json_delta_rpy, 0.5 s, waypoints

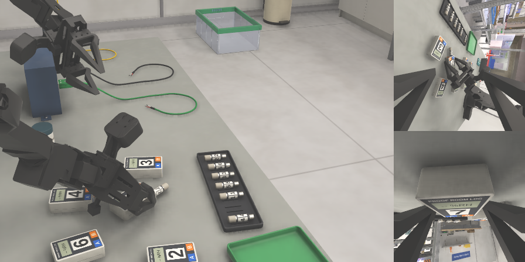R 389 -59 17, 67 29 -68, -40 91 0, 61. L 366 133 165, 29 -82 -49, 11 -48 87, 66. Camera 193 -730 561, 36 78 -51, 91 -40 2

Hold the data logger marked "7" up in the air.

{"right": {"position": {"x": 0.2, "y": 0.1, "z": -0.3}, "grip": 0.59}, "left": {"position": {"x": 0.1, "y": 0.0, "z": 0.0}}}
